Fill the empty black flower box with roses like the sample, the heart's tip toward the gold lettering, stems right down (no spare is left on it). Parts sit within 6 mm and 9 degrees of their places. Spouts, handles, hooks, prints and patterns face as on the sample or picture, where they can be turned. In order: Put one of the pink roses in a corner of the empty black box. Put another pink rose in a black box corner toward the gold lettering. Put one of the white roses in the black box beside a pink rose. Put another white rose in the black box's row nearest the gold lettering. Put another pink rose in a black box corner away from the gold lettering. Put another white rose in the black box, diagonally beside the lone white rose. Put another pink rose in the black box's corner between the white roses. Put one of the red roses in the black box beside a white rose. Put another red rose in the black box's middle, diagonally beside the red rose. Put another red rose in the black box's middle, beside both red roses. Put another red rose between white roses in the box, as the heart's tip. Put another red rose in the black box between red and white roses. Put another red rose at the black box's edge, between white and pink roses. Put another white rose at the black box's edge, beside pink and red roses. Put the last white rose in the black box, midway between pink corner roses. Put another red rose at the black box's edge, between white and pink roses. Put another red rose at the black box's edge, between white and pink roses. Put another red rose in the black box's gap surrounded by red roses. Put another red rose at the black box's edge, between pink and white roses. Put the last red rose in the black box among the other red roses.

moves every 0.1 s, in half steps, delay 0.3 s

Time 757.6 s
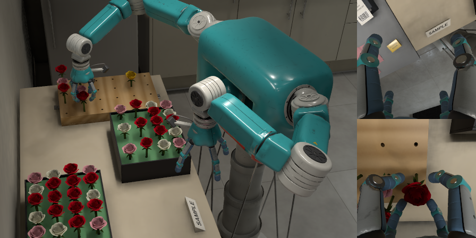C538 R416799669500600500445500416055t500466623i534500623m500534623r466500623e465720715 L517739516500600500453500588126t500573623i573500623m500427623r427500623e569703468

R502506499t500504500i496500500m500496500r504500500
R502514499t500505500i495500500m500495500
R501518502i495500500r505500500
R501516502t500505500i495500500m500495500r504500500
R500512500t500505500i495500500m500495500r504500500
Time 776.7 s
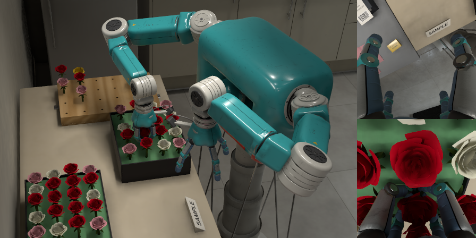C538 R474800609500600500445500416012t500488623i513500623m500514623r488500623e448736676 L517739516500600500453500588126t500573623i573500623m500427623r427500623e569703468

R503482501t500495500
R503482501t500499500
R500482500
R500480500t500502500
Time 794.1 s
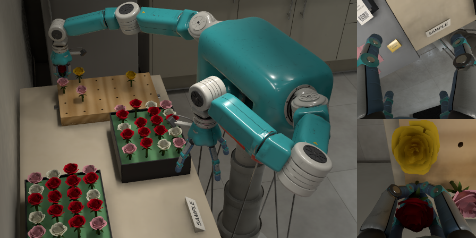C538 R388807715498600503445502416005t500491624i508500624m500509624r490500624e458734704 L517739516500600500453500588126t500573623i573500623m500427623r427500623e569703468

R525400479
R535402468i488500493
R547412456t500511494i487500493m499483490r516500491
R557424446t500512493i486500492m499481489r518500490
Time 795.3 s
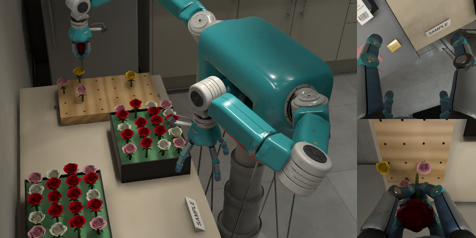C538 R415767688498600504445502416001t500493624i507500623m500507624r492500624e477703724 L517739516501600500453500588126t500573623i573500623m500427623r427500623e569703468

R578498426
R579498423
R579498423
R579498423e465510473
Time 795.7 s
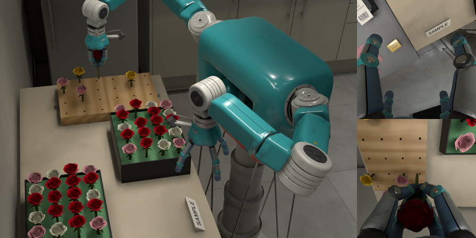C538 R432765671498600503445502416001t500493624i507500623m500507624r492500624e479701725 L517739516501600500453500588126t500573623i573500623m500427623r427500623e569703468

R577500424
R576504427
R572524431
R563546441
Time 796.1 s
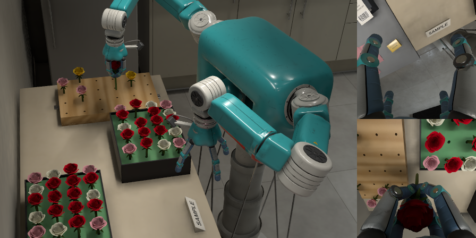C538 R449765654498600503445501416001t500493624i507500623m500507624r492500624e474703721 L517739516501600500453500588126t500573623i573500623m500427623r427500623e569703468

R543562458
R524568478
R510554493m499480487
R504534500m499480487
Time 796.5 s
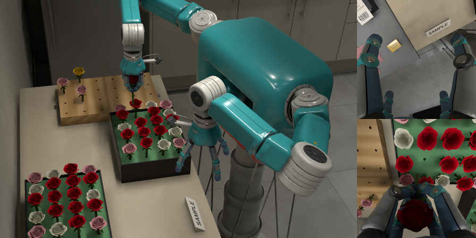C538 R465771639498600503445502416001t500493624i507500623m500507624r492500624e462711709 L517739516500600500453500588126t500573623i573500623m500427623r427500623e569703468

R503514501m499480487
Rm499480487
R500498500m499480487
Rm499480487
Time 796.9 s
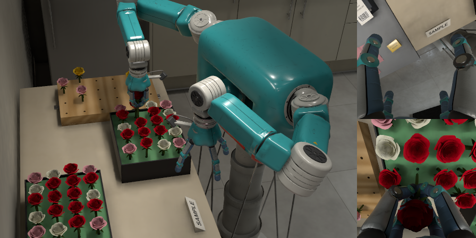C538 R468783636498600503445501416001t500493624i507500623m500507624r492500624e458719705 L517739516500600500453500588126t500573623i573500623m500427623r427500623e569703468

Rm499480487
Rm498480487
R501502502m498480487
R499512503m498480487
R498522501m498480487
R500526500m498480487
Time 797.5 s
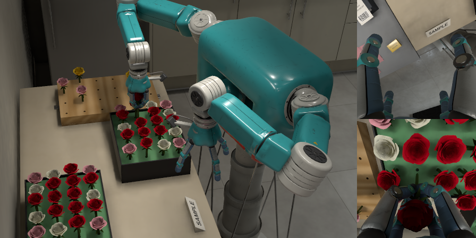C538 R468784636498600503445501416000t500493624i507500623m500507624r492500624e458719705 L517739516500600500453500588126t500573623i573500623m500427623r427500623e569703468

R500524500m498480487
R500520500m498480487
R503516501t499514492m498480487
R503516501t499514492m498480487
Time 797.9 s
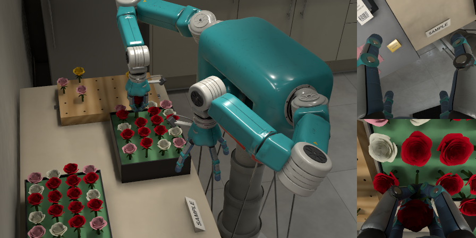C538 R468788636498600503445501416000t500493624i507500623m500507624r492500624e458722705 L517739516500600500453500588126t500573623i573500623m500427623r427500623e569703468

R504522503t499514492m498480487
R504528503t499514492m498480487
R504532503m498480487
R504532503m498480487
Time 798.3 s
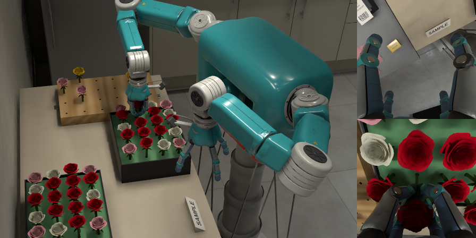C538 R468793636498600503445501416000t500493624i507500623m500507624r492500624e458725705 L517739516500600500453500588126t500573623i573500623m500427623r427500623e569703468

R503530501t499514491m498480487
R504528503t499514491m498480487
R504520503m498480487
Rt499514492m498480487
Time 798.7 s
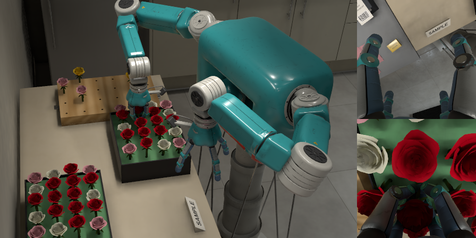C538 R468799636498600503445501416000t500493624i507500623m500507624r492500624e458729704 L517739516500600500453500588126t500573623i573500623m500427623r427500623e569703468

Rt499513492m498480487
Rt499513492m498480487
Rt499514492m498480487
R501504502t500507496i491500495m499489494r511500494
